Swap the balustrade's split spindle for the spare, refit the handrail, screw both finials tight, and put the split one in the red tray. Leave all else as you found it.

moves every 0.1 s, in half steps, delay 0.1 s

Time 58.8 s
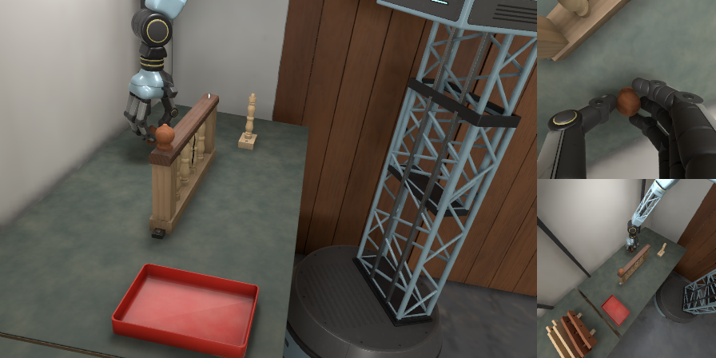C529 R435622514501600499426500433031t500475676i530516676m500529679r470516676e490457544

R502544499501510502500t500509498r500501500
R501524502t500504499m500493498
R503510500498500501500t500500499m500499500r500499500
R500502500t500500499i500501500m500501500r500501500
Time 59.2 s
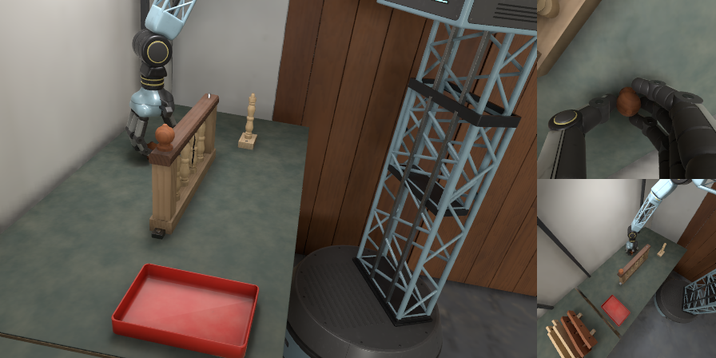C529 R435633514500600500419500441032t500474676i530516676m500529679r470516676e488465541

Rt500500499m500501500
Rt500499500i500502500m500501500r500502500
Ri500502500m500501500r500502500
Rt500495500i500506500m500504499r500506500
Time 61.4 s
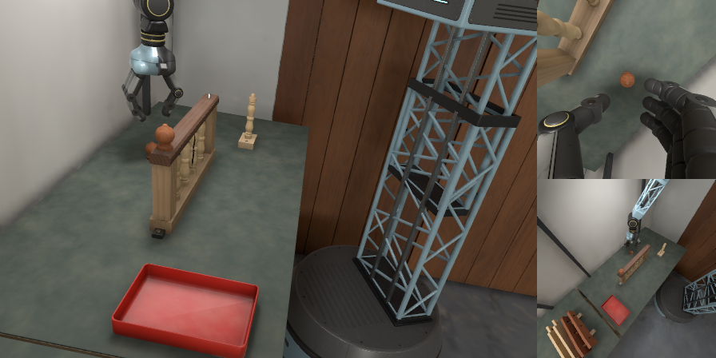C529 R435598514499600500408499460049t500463676i530534678m500535678r470535678e495434542

R502382493500526500500e538408499
R507390484498534504500e541408490
R511402473495540509500e544408474
R515424456490548513500
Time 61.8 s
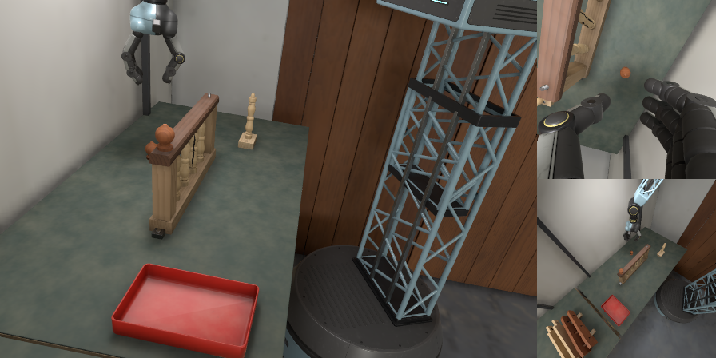C529 R436574511495600498401494484049t500463676i530534678m500535678r470535678e504413539

R521446444489554515500
R523468440487554519500
R523484437484552521500
R526492434481552518500
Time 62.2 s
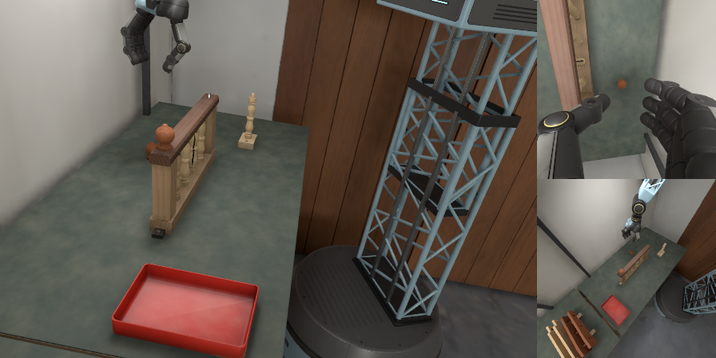C529 R441566498479598493405481526049t500463676i530534678m500535678r470535678e512400523

R525494433480554517500t500499500i500501500
R525494430477556514500
R528494424475558510500
R529498422475560505500
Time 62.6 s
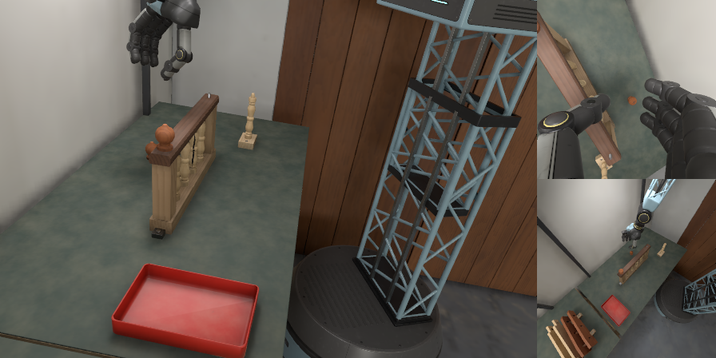C529 R445565484467594489424480561049t500463676i530535678m500535678r470535678e516397508

R527500420475560498500
R526500419477560491500
R527502420480560485500
R526504421483558480500
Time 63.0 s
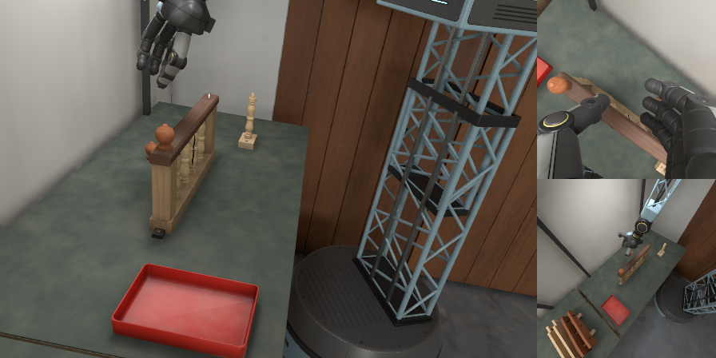C529 R451565467465593489460496591050t500462676i530535678m500535678r470535678e521396492

R523504421488556476500
R521504428491554474500e533518405
R521504431495554473500e530526410
R519504435498552473500e530532410
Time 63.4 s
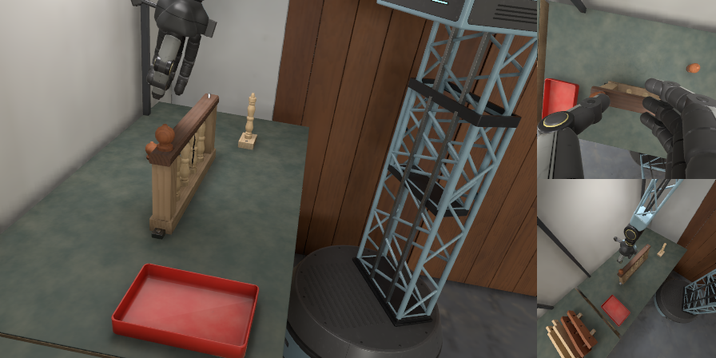C529 R457566449481598494508508599050t500462676i530535678m500535678r470535678e529400468

R517506433500552474500
R516506438502548477500
R516506450502540480500
R510510468503528487500
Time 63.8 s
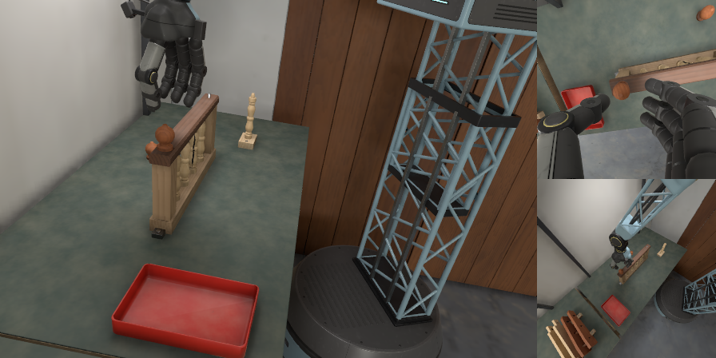C529 R461567436497600499544502590050t500462676i530535678m500535678r470535678e534408451

R504516483502514493500
R502516493500506497500
hold
hold
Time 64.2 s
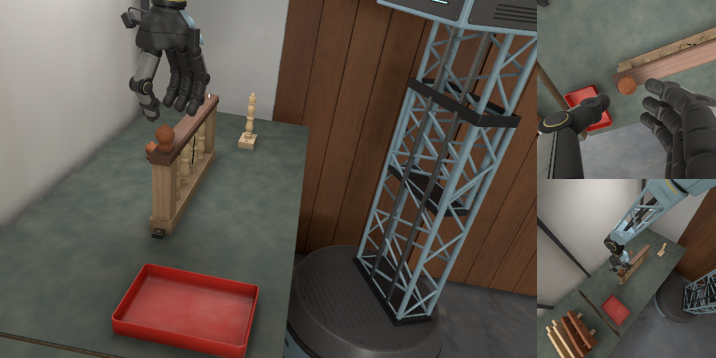C529 R462570433500600500551500586050t500462676i530535678m500535678r470535678e534412448

R501500502
hold
R498510501
R498522504
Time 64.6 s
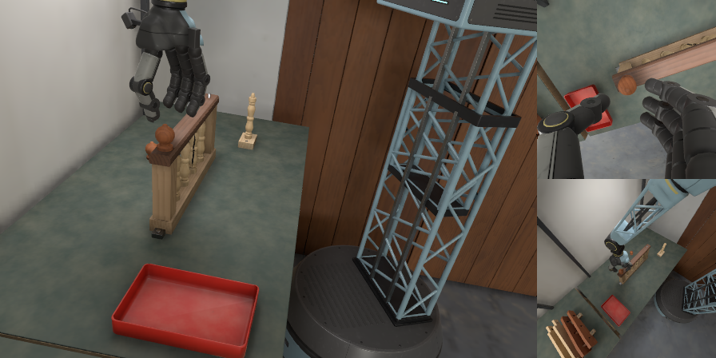C529 R462570433500600500550500586050t500462676i530535678m500535678r470535678e534412448

R498540504
R497556503
R495554504
R495540504500500500500
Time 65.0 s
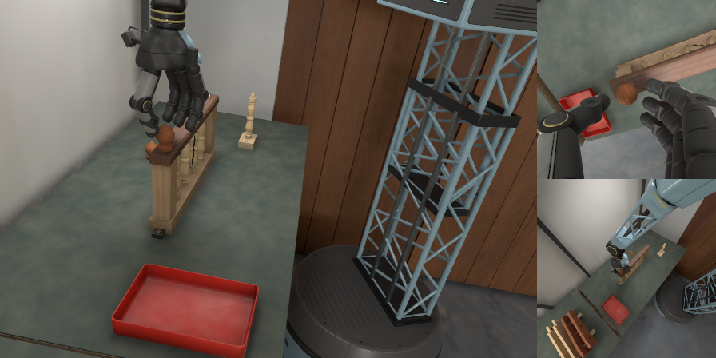C529 R461581434500600500550500586050t500462676i530535678m500535678r470535678e529419447

R500522503
hold
hold
Rm500499500r500499500
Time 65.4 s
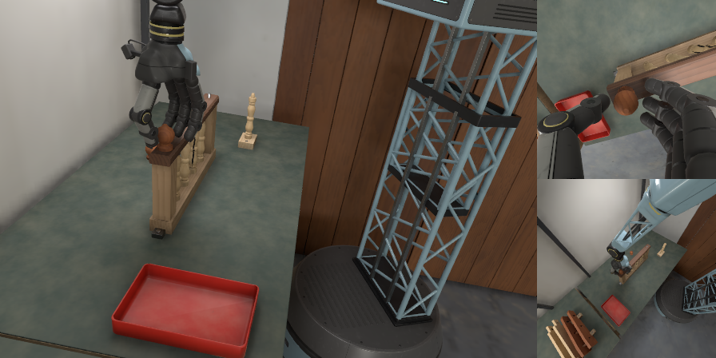C529 R461584434500600500550500586050t500462676i530535678m500535678r470535678e528421447

Rt500504500i500497500m500495500r500496500
Rt500507500i500493500m500492500r500492500
Rt500510500i500490500m500490500r500490500
Rt500512500i500489500m500489500r500489500
Rt500512500i500489500m500489500r500489500
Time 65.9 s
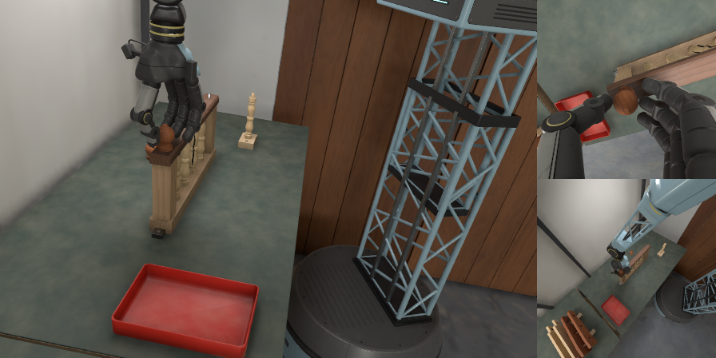C529 R461584434500600500550500586035t500469676i530528678m500527679r470526678e528421447

Rt500499500i500495500m500500499r500495500
Ri500496500r500496500
Rt500506498i500500499m500494498r500499500
Rt500520494i500494498m500487497r500493497
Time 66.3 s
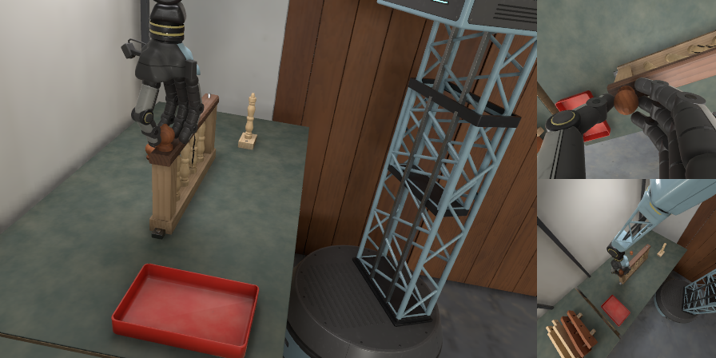C529 R461584434500600500550500586035t500469677i530520678m500527678r470519678e528421447

Rt500530488i500489496m500482495r500488495
Rt500535485i500486495m500478493r500486494
Rt500532486
Ri500496498m500475492
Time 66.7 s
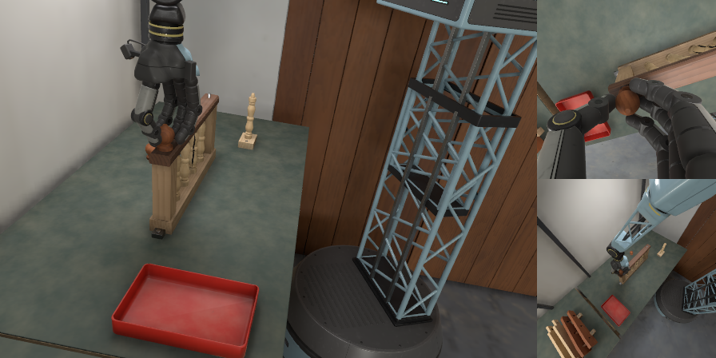C529 R461584434500600500550500586030t500475676i530508673m500529679r470506673e528422446

Ri500499500r500499500
hold
hold
R504498507500490500500
R504498507500480500500
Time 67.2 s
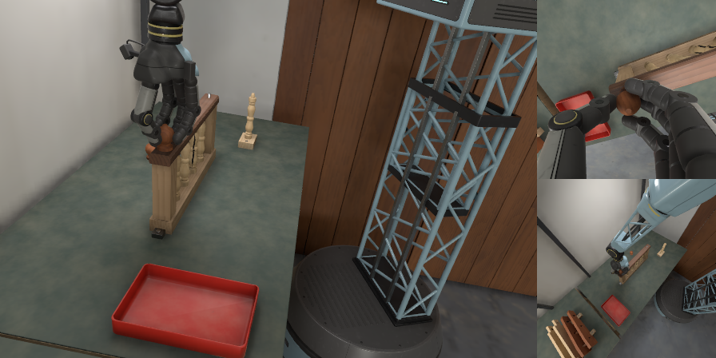C529 R461584433500600500549500587030t500475676i530506673m500529679r470504672e528422446

R502498506500466500500
R504498507498452501500
R504500507497428500500
R501500507499406498500
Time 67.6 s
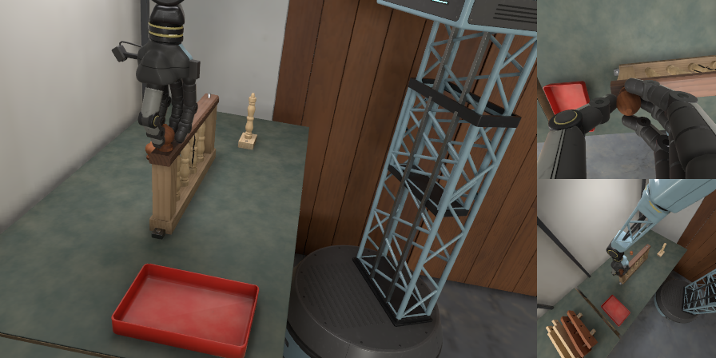C529 R461584433500600500512500599030t500475676i530506673m500529679r470504672e525420451

R501498507500396500500
R501498507500396500500
R499500506499396498500
R498500507499394498500t500521491m500479494e463494562
